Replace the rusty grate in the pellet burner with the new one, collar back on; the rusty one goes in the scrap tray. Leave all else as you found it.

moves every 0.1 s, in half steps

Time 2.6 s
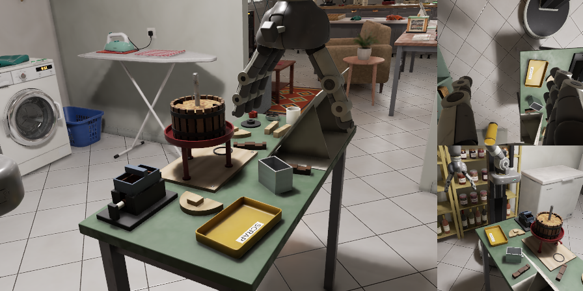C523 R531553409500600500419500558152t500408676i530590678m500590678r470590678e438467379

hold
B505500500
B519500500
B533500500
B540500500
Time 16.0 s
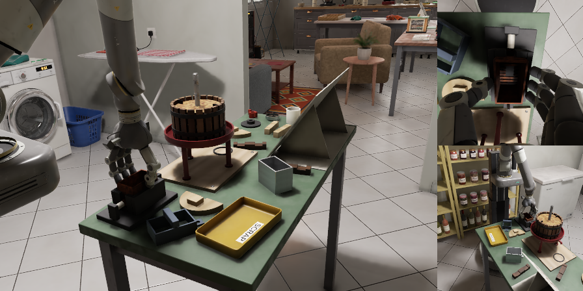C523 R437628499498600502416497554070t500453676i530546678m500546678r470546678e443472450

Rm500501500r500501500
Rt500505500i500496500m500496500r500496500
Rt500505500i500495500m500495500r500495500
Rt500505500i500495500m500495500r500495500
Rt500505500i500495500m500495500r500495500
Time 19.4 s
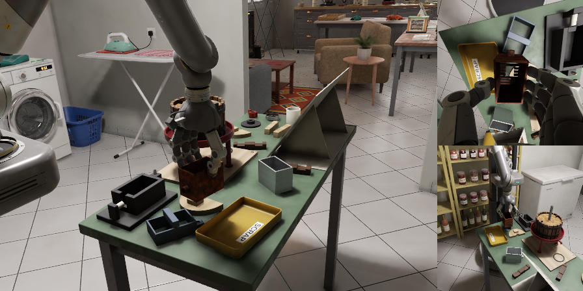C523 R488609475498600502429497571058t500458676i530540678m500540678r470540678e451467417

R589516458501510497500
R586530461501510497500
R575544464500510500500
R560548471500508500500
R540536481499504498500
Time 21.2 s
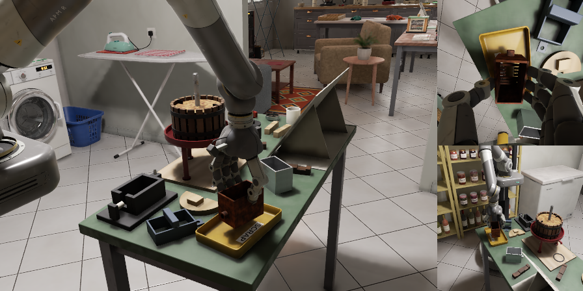C523 R511622465499600503436497577058t500459676i530540678m500540678r470540678e465481413

R502510499
R503522501
R501528502
R500524500
R500518500
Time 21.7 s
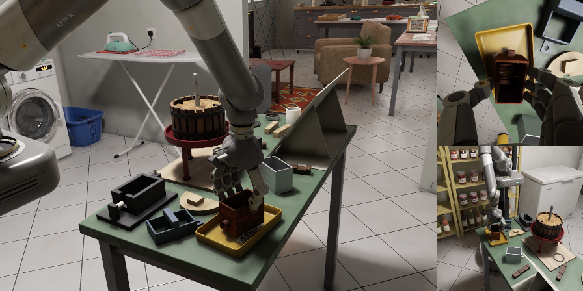C523 R511629465498600503436497577058t500458676i530540678m500540678r470540678e468485415

R500512500
R499510498t500519496i500489498m500489498r500489498
R499504498t500506499i500496500m500496500r500496500
Rt500499500i500501500m500501500r500501500
Rt500498500i500502500m500502500r500502500
Rt500497500i500503500m500503500r500503500
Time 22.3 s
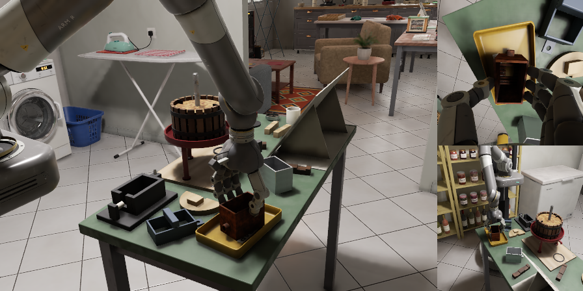C523 R511631465499600503436497577063t500456676i530542678m500542678r470542678e469486416

Rt500496500i500504500m500504500r500504500
Rt500491500i500508500m500508500r500508500
Rt500493500
hold
hold
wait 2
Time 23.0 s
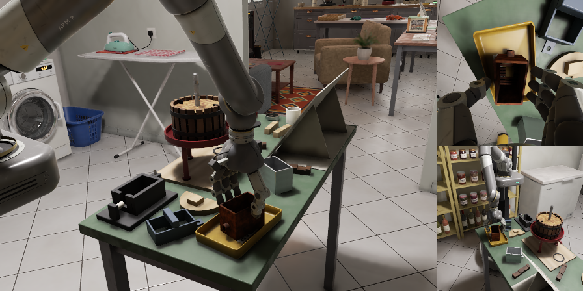C523 R511631465499600503436497577078t500448676i530550678m500550678r470550678e469486416

R500488500
R501476502500502500500t500496500i500504500m500504500r500504500
R502466506500506500500
R504462513500512500500r500503500
R514472531500526500500e495496512
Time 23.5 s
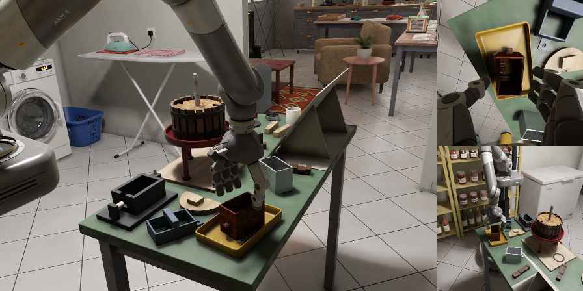C523 R512625466499600503440497580085t500445676i530553678m500553678r470553678e467483415

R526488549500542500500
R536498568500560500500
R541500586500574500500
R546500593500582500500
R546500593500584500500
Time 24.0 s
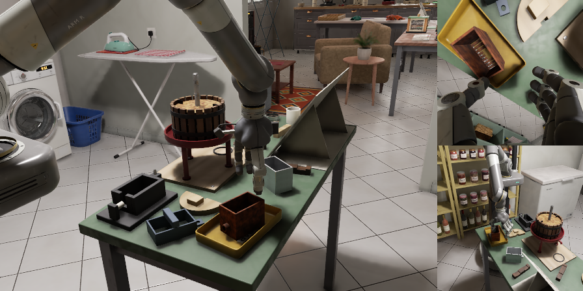C523 R522623486500600503497497600085t500445676i530553678m500553678r470553678e469489431

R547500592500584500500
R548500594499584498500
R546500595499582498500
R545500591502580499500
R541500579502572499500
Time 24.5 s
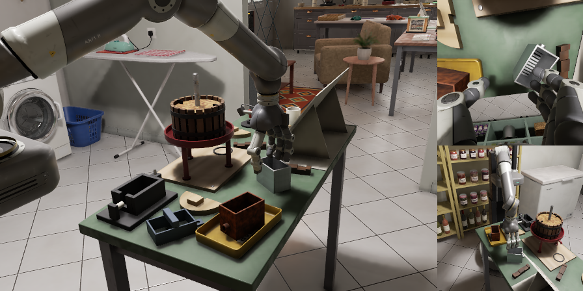C523 R535623512501600501570498571086t500445676i530553678m500553678r470553678e468506454

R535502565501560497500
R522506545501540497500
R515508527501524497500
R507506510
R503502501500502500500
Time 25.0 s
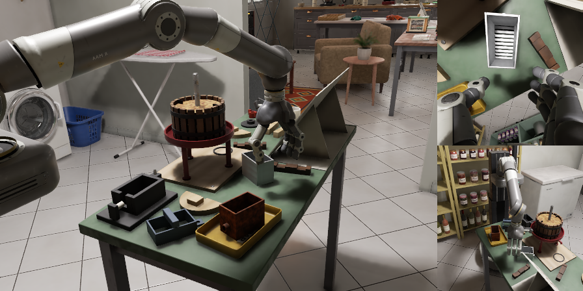C523 R540624523502600501590497543086t500445676i530553678m500553678r470553678e468519464

hold
hold
R494500508
R486500517
R474500531
